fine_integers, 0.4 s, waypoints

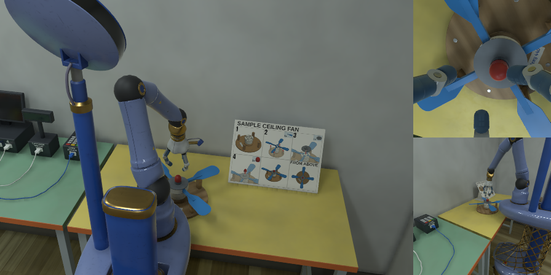R 412 -12 191, 17 0 -99, -94 29 -16, 59, tips 0 -38 146, 32 18 146, -33 18 147. Base. Camera -931 -302 1210, 83 11 -54, 16 -99 4
41160,-1206,19131,-17914,24138,-1541,5877,0,-3776,14635,3222,1830,14638,-3269,1805,14663,0,0,0

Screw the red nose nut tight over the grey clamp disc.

49207,-1040,24895,-19424,20535,-3987,5935,0,-3719,14650,3253,1839,14632,-3308,1837,14670,10,-9,0
